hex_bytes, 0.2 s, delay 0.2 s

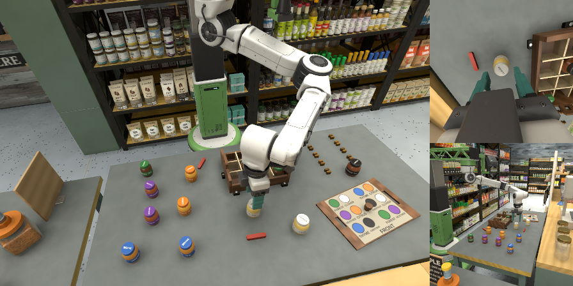R 80 597 421, 0 100 0, -17 0 98, 54. Base. Camera 689, -4 66 75, 100 7 0

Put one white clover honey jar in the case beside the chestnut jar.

7F87FD894800800800DA6800800800
